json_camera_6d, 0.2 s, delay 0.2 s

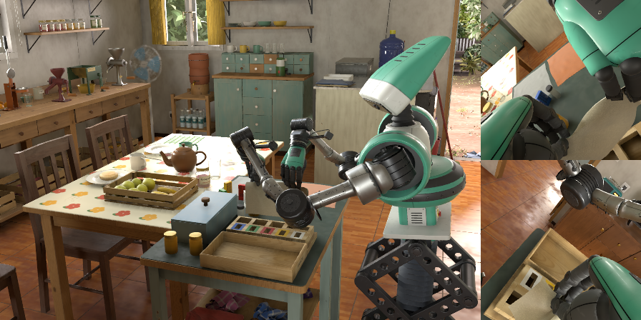R 200 93 1744, 2 95 30, -35 29 -89, 0, tips 19 48 121, 23 59 127, 5 48 123, -12 47 122, -27 49 109. L 62 84 1783, 3 96 29, -36 28 -89, 0, tips 16 -49 120, 22 -60 125, 4 -62 123, -12 -59 122, -28 -85 110. Base. Camera 1594, -2 -96 -29
{"right": {"position": [0.200, 0.093, 1.744], "rotation": [0.937, 0.088, -0.339, -0.350, 0.288, -0.891], "gripper": 0.000, "thumb": [0.019, 0.048, 0.121], "index": [0.023, 0.059, 0.127], "middle": [0.005, 0.048, 0.123], "ring": [-0.012, 0.047, 0.122], "little": [-0.027, 0.049, 0.109]}, "left": {"position": [0.062, 0.084, 1.783], "rotation": [0.932, 0.081, -0.353, -0.361, 0.284, -0.888], "gripper": 0.000, "thumb": [0.016, -0.049, 0.120], "index": [0.022, -0.060, 0.125], "middle": [0.004, -0.062, 0.123], "ring": [-0.012, -0.059, 0.122], "little": [-0.028, -0.085, 0.110]}, "base": [0.000, 0.000, 0.000]}

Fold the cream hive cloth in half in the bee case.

{"right": {"position": [0.166, 0.114, 1.680], "rotation": [0.936, 0.091, -0.340, -0.351, 0.283, -0.892], "gripper": 0.000, "thumb": [0.020, 0.072, 0.107], "index": [0.019, 0.033, 0.116], "middle": [0.004, 0.044, 0.120], "ring": [-0.012, 0.047, 0.122], "little": [-0.027, 0.049, 0.109]}, "left": {"position": [0.026, 0.106, 1.720], "rotation": [0.932, 0.081, -0.353, -0.361, 0.281, -0.889], "gripper": 0.000, "thumb": [0.020, -0.072, 0.107], "index": [0.020, -0.044, 0.119], "middle": [0.004, -0.059, 0.122], "ring": [-0.012, -0.059, 0.122], "little": [-0.027, -0.085, 0.110]}, "base": [0.000, 0.000, 0.000]}
